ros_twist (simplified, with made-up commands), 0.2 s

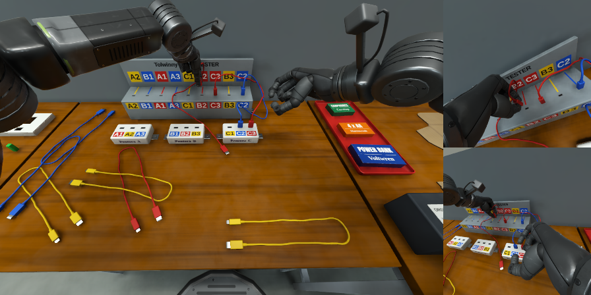R 535 -114 191, 4 71 -71, 100 -5 0, 15, tips 17 26 107, 17 68 108, 7 44 74, -10 40 66, -21 39 60. L 735 73 141, 9 -15 -98, -99 -11 -7, 0, tips 8 -40 124, 16 -56 126, 6 -45 63, -10 -43 56, -22 -42 51. Base. Head 0 36. Camera 202 -1 422, 64 0 -77, 0 -100 0

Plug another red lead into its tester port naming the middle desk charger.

right_twist: {linear: {x: 0.000, y: 0.000, z: 0.000}, angular: {x: 0.00, y: 0.00, z: 0.00}}
right_gripper: {position: 0.015}
right_thumb: {thumb_x: 0.000, thumb_y: 0.000, thumb_z: 0.000}
right_index: {index_x: 0.000, index_y: 0.000, index_z: 0.000}
right_middle: {middle_x: 0.000, middle_y: 0.000, middle_z: 0.000}
right_ring: {ring_x: 0.000, ring_y: 0.000, ring_z: 0.000}
right_little: {little_x: 0.000, little_y: 0.000, little_z: 0.000}
left_twist: {linear: {x: 0.000, y: 0.000, z: 0.000}, angular: {x: 0.00, y: 0.00, z: 0.00}}
left_gripper: {position: 0.000}
left_thumb: {thumb_x: 0.000, thumb_y: 0.000, thumb_z: 0.000}
left_index: {index_x: 0.000, index_y: 0.000, index_z: 0.000}
left_middle: {middle_x: 0.000, middle_y: 0.000, middle_z: 0.000}
left_ring: {ring_x: 0.000, ring_y: 0.000, ring_z: 0.000}
left_little: {little_x: 0.000, little_y: 0.000, little_z: 0.000}
cmd_vel: {linear: {x: 0.000, y: 0.000}, angular: {z: 0.00}}
head: {pan: 0.00, tilt: 0.00}
